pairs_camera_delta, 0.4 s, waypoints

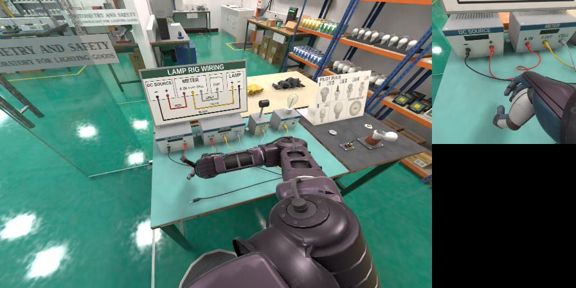R -112 132 634, -58 63 52, 26 -46 85, 12, tips 14 22 91, 14 57 91, 5 36 63, -8 34 55, -18 32 51. Base. Camera 1438, 0 -68 -74

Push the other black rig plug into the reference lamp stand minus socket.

position x=+43 y=+53 z=-16 rotation rx=+13.2 ry=-16.6 rz=-18.8 grip=+1 thumb thumb_x=+0 thumb_y=+0 thumb_z=+0 index index_x=+0 index_y=+0 index_z=+0 middle middle_x=+0 middle_y=+0 middle_z=+0 ring ring_x=+0 ring_y=+0 ring_z=-1 little little_x=+0 little_y=+0 little_z=+0 | base forward=+0 left=+0 turn_left=+0.0
